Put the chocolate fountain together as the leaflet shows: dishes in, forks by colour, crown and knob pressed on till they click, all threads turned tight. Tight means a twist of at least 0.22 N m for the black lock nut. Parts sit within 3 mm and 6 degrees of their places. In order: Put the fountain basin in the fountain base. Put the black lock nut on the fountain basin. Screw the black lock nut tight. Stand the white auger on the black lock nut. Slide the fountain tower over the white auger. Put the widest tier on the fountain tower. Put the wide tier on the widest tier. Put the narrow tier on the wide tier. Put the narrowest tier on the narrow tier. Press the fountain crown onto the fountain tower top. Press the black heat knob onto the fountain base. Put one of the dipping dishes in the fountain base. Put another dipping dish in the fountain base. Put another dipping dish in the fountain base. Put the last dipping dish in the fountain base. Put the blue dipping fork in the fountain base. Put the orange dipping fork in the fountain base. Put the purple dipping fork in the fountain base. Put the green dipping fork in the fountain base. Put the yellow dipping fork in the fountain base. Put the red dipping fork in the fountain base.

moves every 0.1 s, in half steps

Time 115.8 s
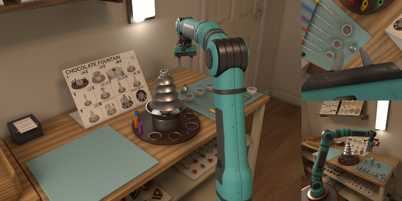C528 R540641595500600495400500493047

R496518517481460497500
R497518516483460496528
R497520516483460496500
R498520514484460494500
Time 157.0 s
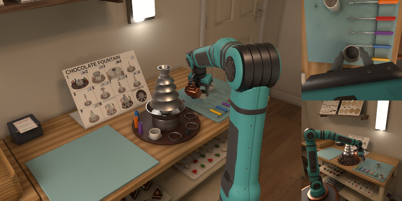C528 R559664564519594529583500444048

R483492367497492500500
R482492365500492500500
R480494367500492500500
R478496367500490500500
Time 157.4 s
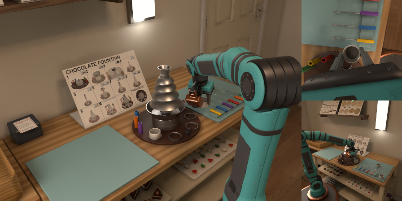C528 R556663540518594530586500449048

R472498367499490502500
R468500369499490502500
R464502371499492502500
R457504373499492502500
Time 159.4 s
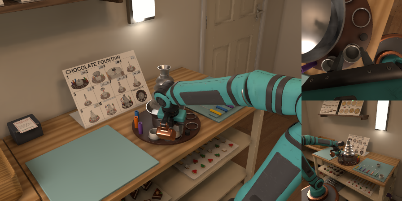C528 R519673497513594532593500463048

R501516498
R501516498
R501512498
R501508498
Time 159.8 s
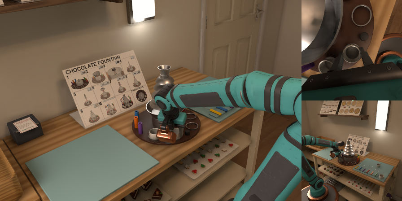C528 R519676497513594532593500463048

R500502500
hold
hold
R501498498500500500513
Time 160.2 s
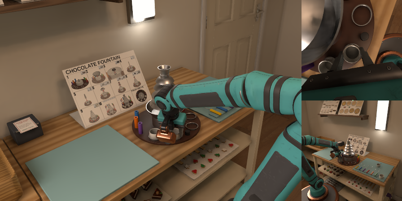C528 R519676497513594532593500462050

hold
hold
hold
R501488498
R501468498
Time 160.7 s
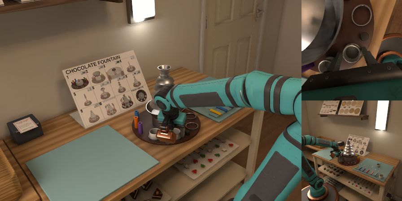C528 R519675497513594532593500463061

R508454494
R520452486497502500500
R547458480495504503500
R578462480490508505500
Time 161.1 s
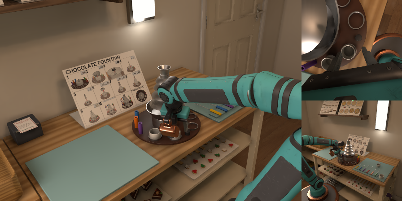C528 R524667495512595529592500461061

R599470493486508507506
R596478514485510505500
R589484535485510505500
R581488557483510507500
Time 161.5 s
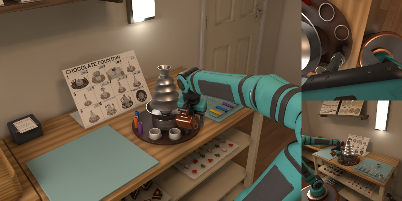C528 R540663498509598520590501456067

R576490571482510508500
R573492587481512510500
R570494600479514509500
R565496609478516510500
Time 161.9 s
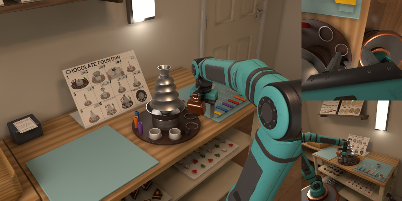C528 R553662513503600507586501450067

R559498615477516512500
R554498618477516514500
R548498618477516514500
R545498619477516514500
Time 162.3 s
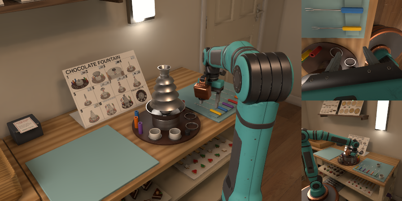C528 R562661535494600492581500441067

R540498619477516517500
R536500621479516519500
R533500621479516519500
R530500621480516517500
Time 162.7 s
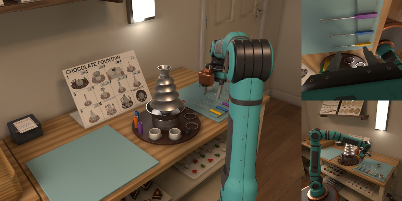C528 R569662557482596479575500433067

R529500623480514517500
R526502623481514518500
R522504625484514518500
R522504625484514518500
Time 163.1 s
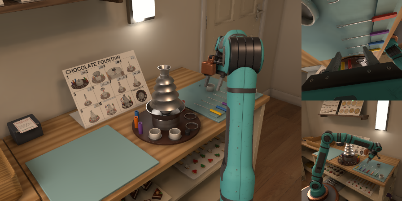C528 R573662580469590471568500427067

R519506625486512517500
R517510624487512515500
R515514617488510514500
R511518597492508512500
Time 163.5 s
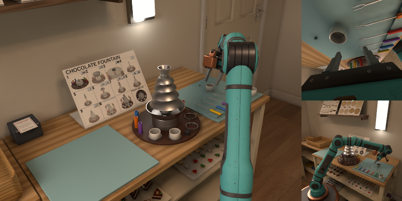C528 R577664602459584465563499423067

R508522570495506509500
R502518541498504506500
R501508517
hold
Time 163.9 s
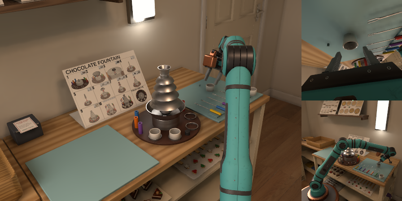C528 R577668610455582465562500421067

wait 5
R500496497
hold
hold
R500514497
R500530497
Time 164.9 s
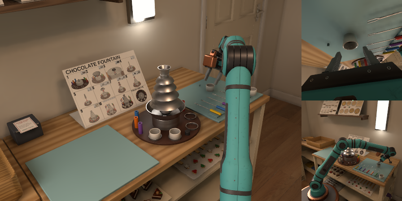C528 R577668609455582465562500421067

R500540497
R500534497
R500522497
R500510497
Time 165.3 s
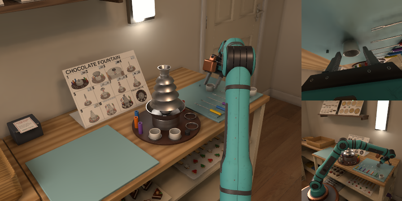C528 R577675609455582465561500421067

R500502497
hold
R500498497500500500472
hold
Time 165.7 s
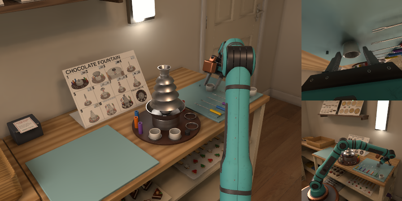C528 R577676609455582465561500421063

hold
R501496498
R501486498
R501470498
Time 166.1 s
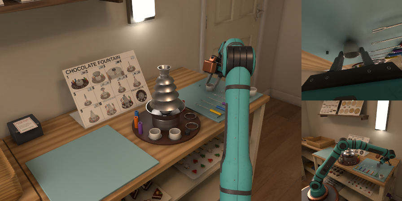C528 R577675609455582465561500421049

R496458486
R486458467
R474466438
R465474409
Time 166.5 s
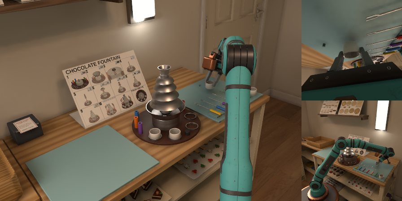C528 R575669605455582465562500421049

R457480388
R453486380
R450490377
R451492376
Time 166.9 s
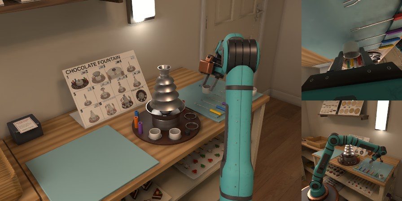C528 R567667584455582465561500421049

R451494376
R453496377
R453498377
R451498376
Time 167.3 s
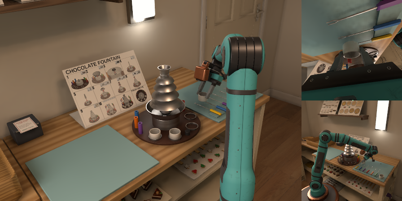C528 R558667562455582465561500421049

R451498376
R451500376
R453502377
R450504377
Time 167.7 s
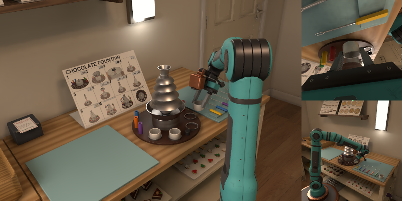C528 R549667540455582465561500421049

R453504380
R455506387
R463510402
R473512427
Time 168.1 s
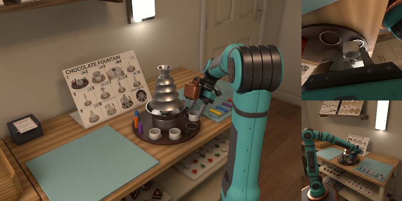C528 R541669520455582465561500421049

R484510454
R493506478
R497500492
hold
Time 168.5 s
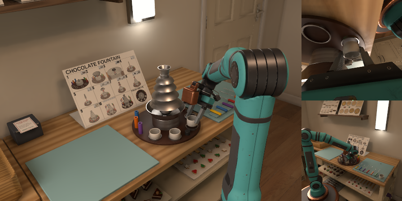C528 R538671514455582465561500421049

hold
hold
R500504497
R500510497
R500514497
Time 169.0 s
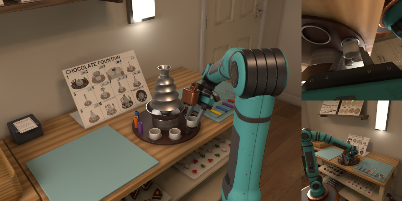C528 R538672514455582465562500421049

R500514497
R500512497
R500512497
hold
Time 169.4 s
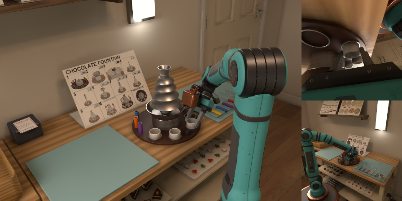C528 R538675514455582465561500421049

hold
R501498498
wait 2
R500498497500500500512
hold
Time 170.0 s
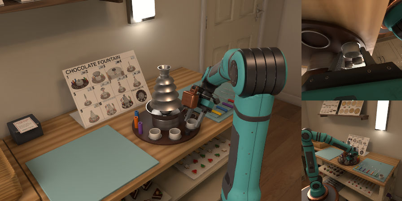C528 R538675514455582465561500421055

hold
hold
R501488498
R501470498
R506456502500502500500
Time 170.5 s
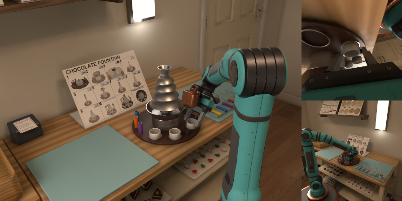C528 R538674514455582465561500421061

R515454510500506500500
R535462527500512500500
R560472550500520500500
R581480568500526500506
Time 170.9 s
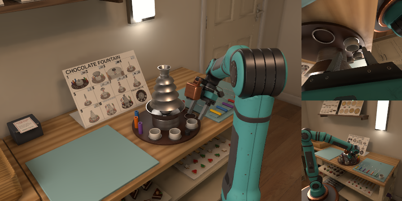C528 R544666519453582468556500417061

R595486577500532500500
R599490581500538500500
R601492582501542498500
R598494582501544498500
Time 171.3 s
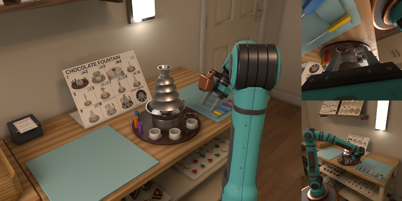C528 R561665534446582479536500407067

R598494582501544498500
R597496581501544498500
R595498580501544498500
R594498578501544498500
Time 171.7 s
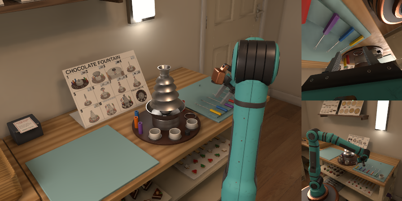C528 R578664549443582494510499400067

R595498580501546498500
R596498578501546498500
R598500579503546500500
R599500581503544500500
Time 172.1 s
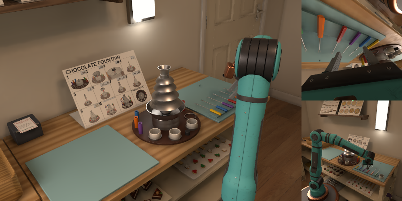C528 R596664563444582510482499402067

R602502583501544498500
R604502585501544498500
R604504585501542498500
R601506582501538498500
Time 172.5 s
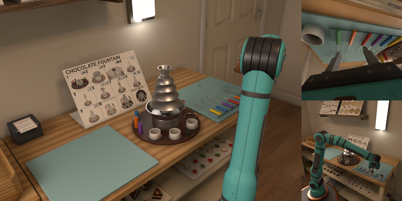C528 R614665578448582524457500410067

R596508575501534498500
R581508565501526498500
R562510548503520500500
R538510530
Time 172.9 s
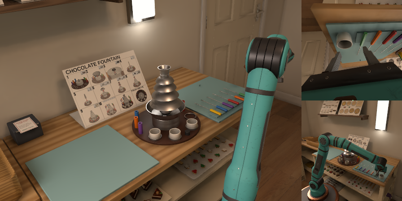C528 R628666590453582532443499418067

R518504513501506498500
R507500504
hold
hold
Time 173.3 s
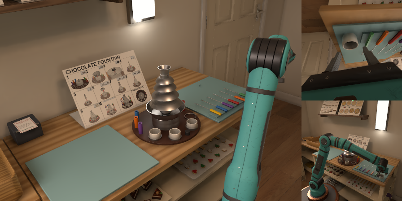C528 R632668593455582534440500420067

R500514497
R500530497
R500540497
R500536497
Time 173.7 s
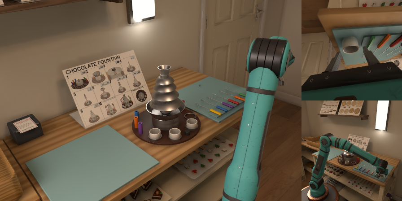C528 R632672593455582534440500420067

R500524497
hold
hold
hold
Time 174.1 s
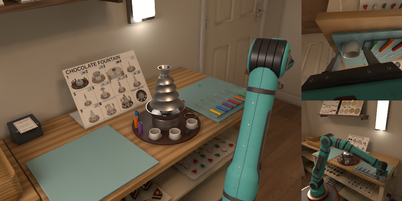C528 R631676593455582535440500420067

R501498498502500501472
hold
hold
R500498497
R500488497
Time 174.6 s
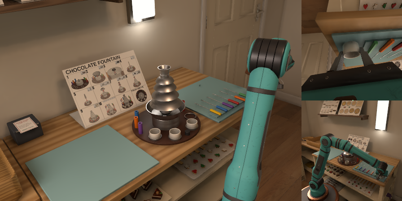C528 R632676593454582535440500420048

R500472497
R491460492
R475456483
R451462468
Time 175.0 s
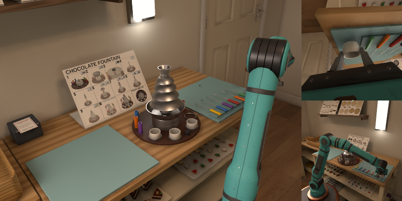C528 R630670592454582535440500420048

R424468453
R405474442
R395478435
R392482433
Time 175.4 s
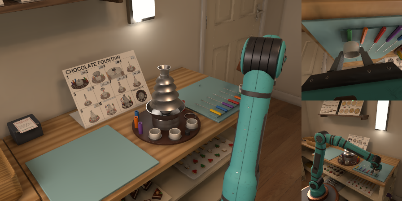C528 R614666583454582535439501420048

R392486433
R392488433
R394488432
R394490432
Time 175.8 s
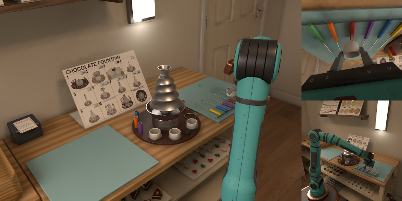C528 R595664571455582535439501420048

R392490433
R392494433
R392494433
R392496433
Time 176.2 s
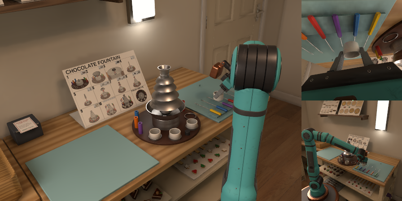C528 R575663559455582535439501420048

R393498434
R393502434
R394506432
R396512434
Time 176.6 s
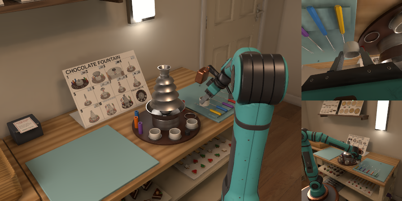C528 R556664548455582535439501420048

R403520437
R421526450
R447530467
R472526481
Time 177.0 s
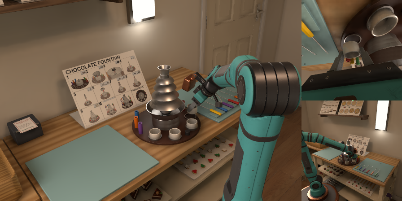C528 R541669539455582535440501420048

hold
hold
hold
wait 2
R500498500
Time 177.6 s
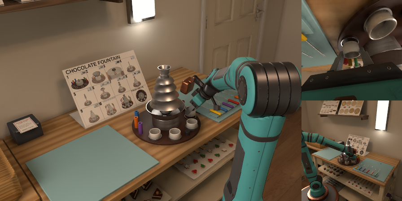C528 R539671538454582535440500420048

hold
hold
hold
R503506500
R503514500
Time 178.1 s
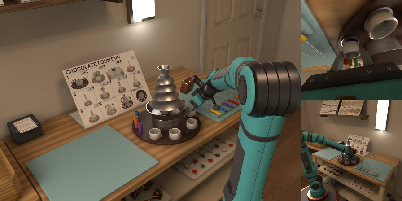C528 R539671538454582535440500420048

R501520498
R500520497
R500514497498500499500
hold
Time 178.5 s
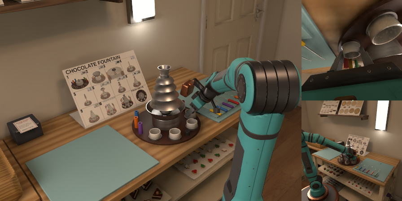C528 R539675538454582535440500420048

hold
hold
R501498498500500500513
hold
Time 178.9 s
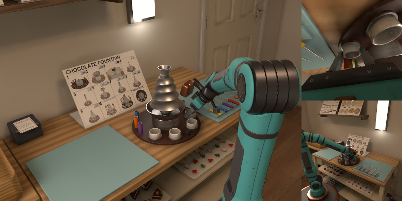C528 R539675538455582534440500420061

hold
hold
R500486497
R500466497
R510452501
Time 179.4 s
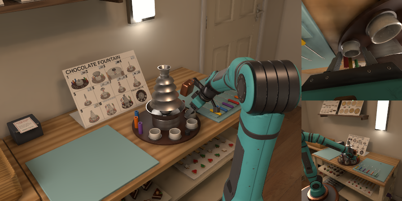C528 R539673538455582534440500420061

R527450505
R555460516502502501500
R587474525505506504500
R613488534506512508470
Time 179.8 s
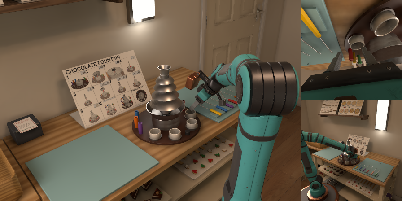C528 R548666540454581536439500421061

R625498539511518512500
R625508539512524513500
R620514538514526515500
R603518531512522510500
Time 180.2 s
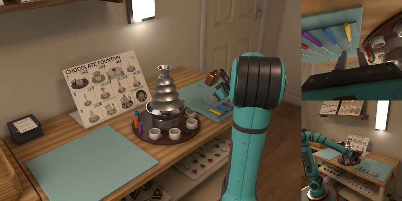C528 R570667548453575547429500429031

R578522523509516508500
R546520514
hold
R506502500503502500500
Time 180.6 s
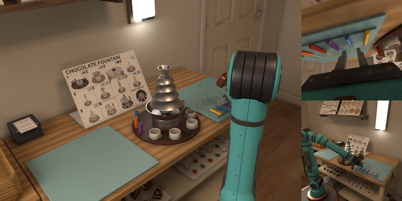C528 R580670551453571553425499434031

hold
hold
R501498498
hold
hold
